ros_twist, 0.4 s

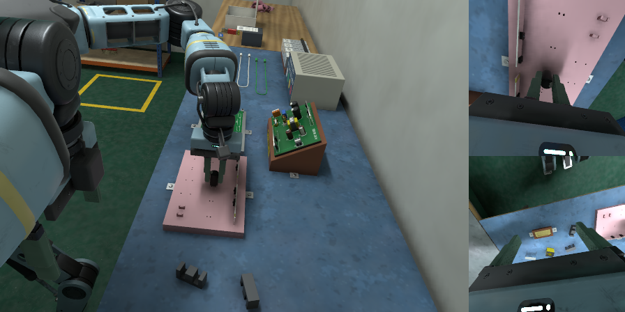R 317 -181 221, 0 0 -100, 0 100 0, 110. L 467 169 32, 0 0 -100, -100 1 0, 21. Base. Camera 499 -446 545, 2 81 -59, 99 5 9

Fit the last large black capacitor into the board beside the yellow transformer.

right_twist: {linear: {x: 0.000, y: 0.000, z: 0.000}, angular: {x: 0.00, y: 0.00, z: 0.00}}
right_gripper: {position: 0.110}
left_twist: {linear: {x: 0.007, y: 0.157, z: 0.079}, angular: {x: 0.00, y: 0.00, z: 0.00}}
left_gripper: {position: 0.016}
cmd_vel: {linear: {x: 0.000, y: 0.000}, angular: {z: 0.000}}
